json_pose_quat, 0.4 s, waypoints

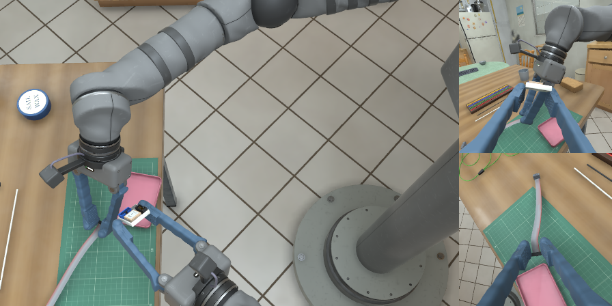R 747 2 932, 24 49 -84, 78 -61 -14, 16. L 669 41 1045, 62 -78 -11, -77 -57 -28, 34. Camera 563 275 1808, -7 -39 -92, -99 17 1
{"right": {"position": [0.747, 0.002, 0.932], "rotation": [0.182, -0.872, -0.400, -0.218], "gripper": 0.016}, "left": {"position": [0.669, 0.041, 1.045], "rotation": [0.202, 0.619, -0.417, 0.634], "gripper": 0.034}}

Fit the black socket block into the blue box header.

{"right": {"position": [0.735, -0.008, 0.958], "rotation": [0.275, -0.904, -0.252, -0.208], "gripper": 0.000}, "left": {"position": [0.678, 0.039, 1.048], "rotation": [0.099, 0.560, -0.537, 0.623], "gripper": 0.025}}
